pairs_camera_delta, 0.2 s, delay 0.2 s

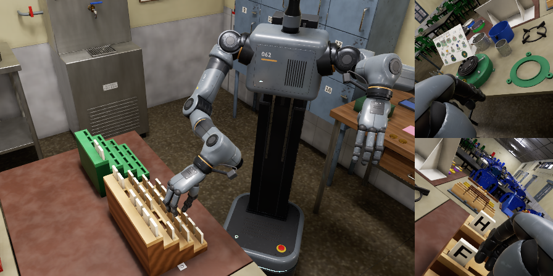R -83 212 1076, -22 88 42, -80 8 -59, 17, tips 16 29 123, 25 63 125, 6 63 125, -13 41 66. L 422 24 1002, -1 83 56, 32 -53 79, 96, tips 17 13 122, 29 -106 123, 6 -107 125, -18 -107 121. Camera 954, 1 -83 -56

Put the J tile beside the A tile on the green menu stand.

R: position x=+19 y=+41 z=+6 rotation rx=-0.3 ry=-0.1 rz=-0.2 grip=-1 thumb thumb_x=+0 thumb_y=-1 thumb_z=+0 index index_x=+0 index_y=+1 index_z=+0 middle middle_x=+0 middle_y=+0 middle_z=+0 ring ring_x=+0 ring_y=+0 ring_z=+0 | L: position x=-1 y=-1 z=+0
